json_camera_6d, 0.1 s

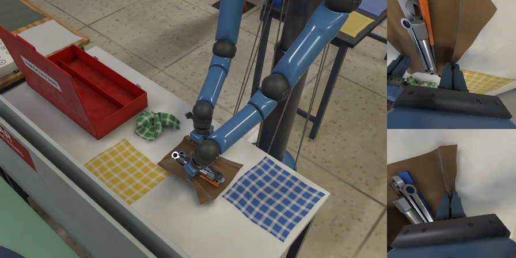R 31 86 1708, -2 69 72, 67 -53 52, 9. L -20 166 1544, -31 42 85, -67 54 -51, 8. Base. Camera 1305, 3 -69 -72
{"right": {"position": [0.031, 0.086, 1.708], "rotation": [-0.742, -0.494, 0.454, 0.670, -0.527, 0.523], "gripper": 0.009}, "left": {"position": [-0.020, 0.166, 1.544], "rotation": [0.673, 0.732, -0.110, -0.670, 0.539, -0.510], "gripper": 0.008}, "base": [0.000, 0.000, 0.000]}

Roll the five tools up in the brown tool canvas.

{"right": {"position": [0.030, 0.089, 1.710], "rotation": [-0.742, -0.500, 0.447, 0.670, -0.528, 0.522], "gripper": 0.006}, "left": {"position": [-0.020, 0.166, 1.545], "rotation": [0.673, 0.732, -0.110, -0.670, 0.540, -0.509], "gripper": 0.005}, "base": [0.000, 0.000, 0.000]}
